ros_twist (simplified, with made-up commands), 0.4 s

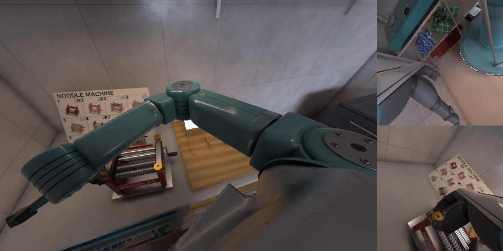R 435 39 972, 0 1 -100, 99 -11 0, 19, tips 13 30 124, 25 62 125, 7 66 126. L 25 337 610, -38 27 -89, -88 21 43, 96, tips 15 12 123, 21 -106 124, 4 -106 125. Base. Head -41 45. Camera 133 -53 1357, 54 -47 -70, -66 -75 0

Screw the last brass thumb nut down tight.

right_twist: {linear: {x: 0.000, y: 0.000, z: 0.000}, angular: {x: 0.00, y: 0.00, z: 0.00}}
right_gripper: {position: 0.025}
right_thumb: {thumb_x: -0.008, thumb_y: -0.018, thumb_z: 0.003}
right_index: {index_x: 0.001, index_y: 0.013, index_z: 0.002}
right_middle: {middle_x: 0.001, middle_y: 0.019, middle_z: 0.004}
left_twist: {linear: {x: 0.000, y: 0.000, z: 0.000}, angular: {x: 0.00, y: 0.00, z: 0.00}}
left_gripper: {position: 0.096}
left_thumb: {thumb_x: 0.000, thumb_y: 0.000, thumb_z: 0.000}
left_index: {index_x: 0.000, index_y: 0.000, index_z: 0.000}
left_middle: {middle_x: 0.000, middle_y: 0.000, middle_z: 0.000}
cmd_vel: {linear: {x: 0.000, y: 0.000}, angular: {z: 0.000}}
head: {pan: 0.00, tilt: 0.00}
